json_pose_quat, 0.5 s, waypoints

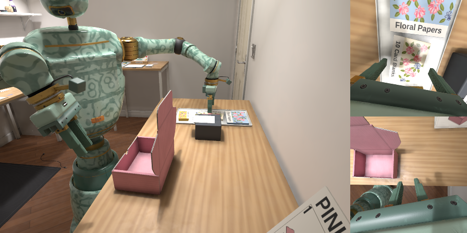R 583 -196 211, 24 30 -92, 79 -62 0, 30. L 380 521 61, 1 0 -100, 56 -83 1, 110. Base. Camera 1058 -317 474, -69 60 -40, 66 75 -3
{"right": {"position": [0.583, -0.196, 0.211], "rotation": [0.085, -0.883, -0.428, -0.176], "gripper": 0.030}, "left": {"position": [0.380, 0.521, 0.061], "rotation": [0.002, 0.957, 0.291, 0.005], "gripper": 0.110}, "base": [0.000, 0.000, 0.000]}

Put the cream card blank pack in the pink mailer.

{"left": {"position": [0.371, 0.520, 0.023], "rotation": [0.002, 0.957, 0.291, 0.007]}}
